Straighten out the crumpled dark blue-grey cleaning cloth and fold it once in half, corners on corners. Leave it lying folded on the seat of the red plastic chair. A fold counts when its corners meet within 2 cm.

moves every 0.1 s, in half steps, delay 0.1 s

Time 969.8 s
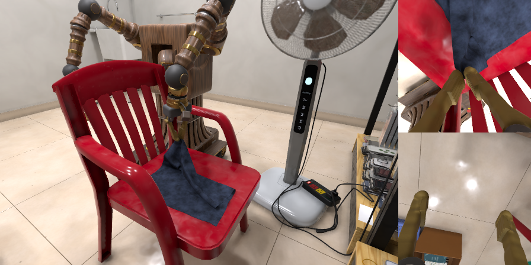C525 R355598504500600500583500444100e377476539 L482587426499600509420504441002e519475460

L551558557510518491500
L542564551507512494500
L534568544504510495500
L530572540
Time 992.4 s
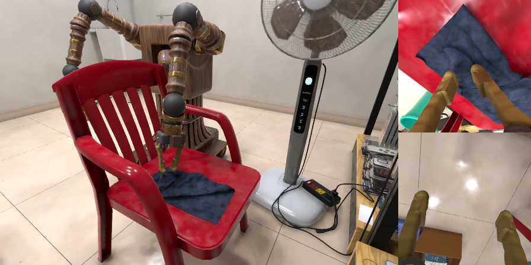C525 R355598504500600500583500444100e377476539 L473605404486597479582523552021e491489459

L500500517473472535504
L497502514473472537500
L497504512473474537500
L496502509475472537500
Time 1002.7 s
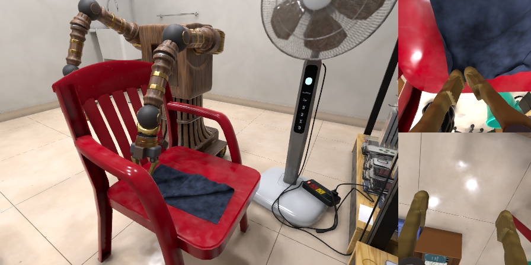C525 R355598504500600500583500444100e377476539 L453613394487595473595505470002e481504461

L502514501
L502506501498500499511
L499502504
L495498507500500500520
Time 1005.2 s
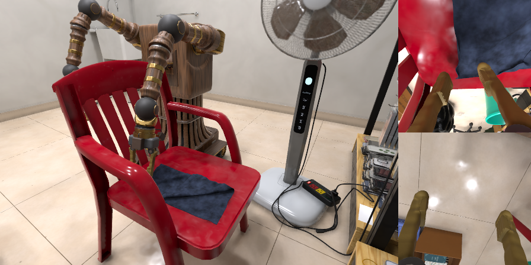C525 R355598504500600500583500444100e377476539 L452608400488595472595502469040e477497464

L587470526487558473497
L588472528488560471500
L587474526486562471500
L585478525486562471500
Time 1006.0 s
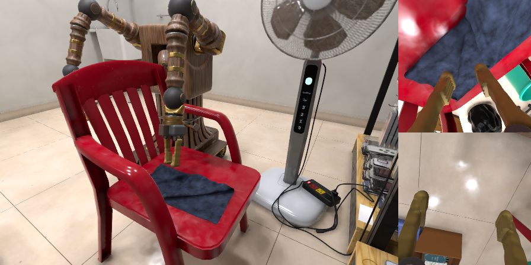C525 R355598504500600500583500444100e377476539 L478601406495593462555471422032e488482463

L578510516486560471497
L576514515486560471500
L571516515486560471500
L560522511488552476500
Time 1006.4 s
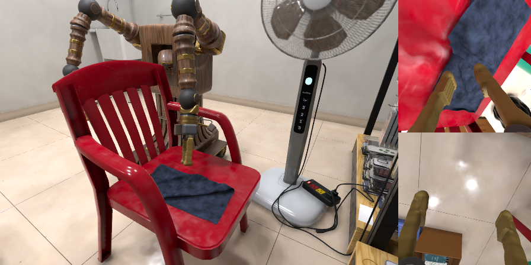C525 R355598504500600500583500444100e377476539 L490602408497590457522459412029e490482462

L548528510492540482500
L529540507494524487500
L517544505
L507536503
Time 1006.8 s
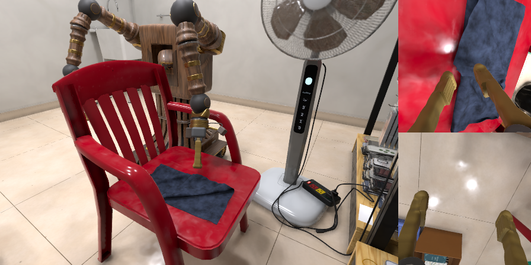C525 R355597504500600500583500444100e377476539 L498607410496588453495453412029e489486461

hold
hold
hold
hold
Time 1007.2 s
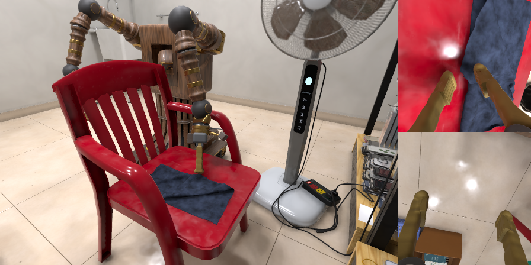C525 R355598504500600500583500444100e377476539 L499611410496588453493452412029e487491460

hold
hold
L499498502
L497498501
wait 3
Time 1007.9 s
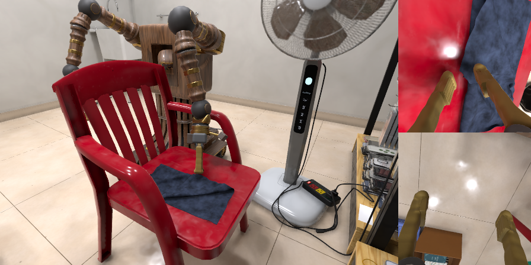C525 R355598504500600500583500444100e377476539 L499612410496588453493452412029e487492460

L507506498
L513512494
L515514489
L509508482
L504500478
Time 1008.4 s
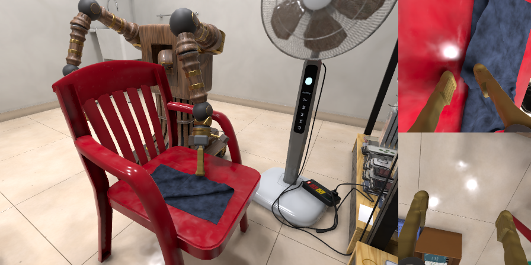C525 R355598504500600500583500444100e377476539 L500613408496588453493452412029e488493459

L501492477
L501486477
L499484480500500500489
hold
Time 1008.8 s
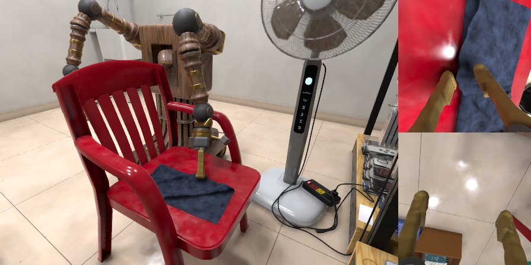C525 R355598504500600500583500444100e377476539 L501612405496588453493452412029e491493458

L501492498500500500484
L500496506
L501498509500500500487
L500500511
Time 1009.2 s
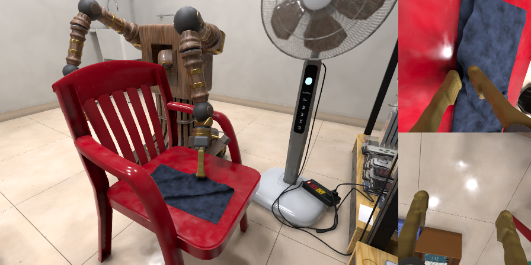C525 R355598504500600500583500444100e377476539 L501611404496588453493453412009e492492458

L501500509
L501502509
hold
hold
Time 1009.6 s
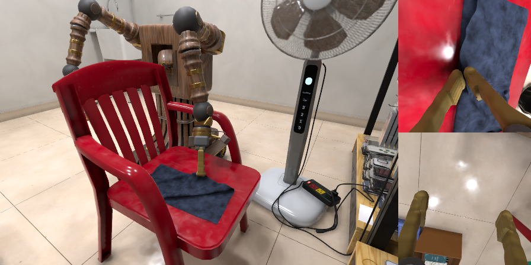C525 R355598504500600500583500444100e377476539 L500612405496588453493453412002e491492458

L501496503
L501482498
L500466494
L500452489
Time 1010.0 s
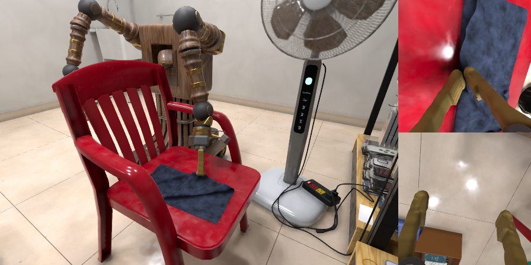C525 R355598504500600500583500444100e377476539 L501611405497588453493453412002e491492458

L500450489
L501462492
hold
L500490500
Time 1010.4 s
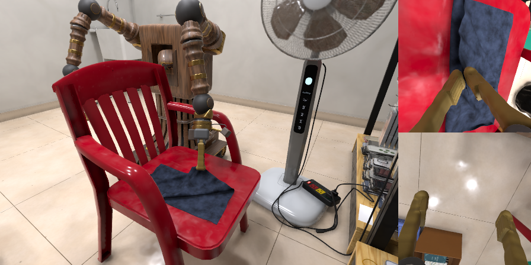C525 R355598504500600500583500444100e377476539 L501604403496588453493453412002e494486459

hold
hold
hold
L511478487499494504500
L520460471499486508500
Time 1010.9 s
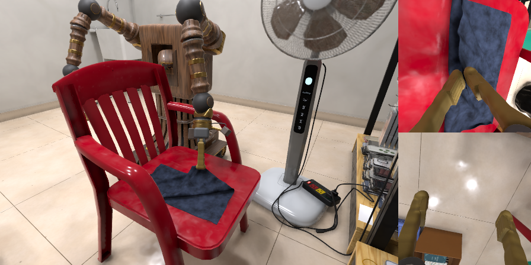C525 R355598504500600500583500444100e377476539 L500603403497588453493453412002e494485460

L528446457498480510500
L529446449497476512500
L527454442497474512500
L526464435497472514500
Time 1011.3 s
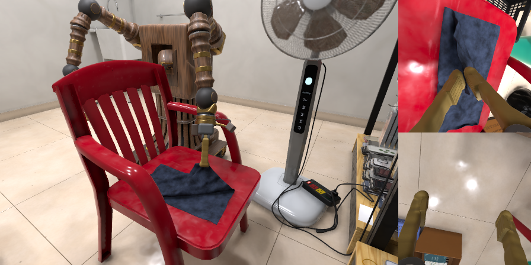C525 R355598504500600500583500444100e377476539 L504597397497588452503452412002e502480459

L523482430497470514500
L520498428497468514500
L516514431497468514500
L513524434496468516500
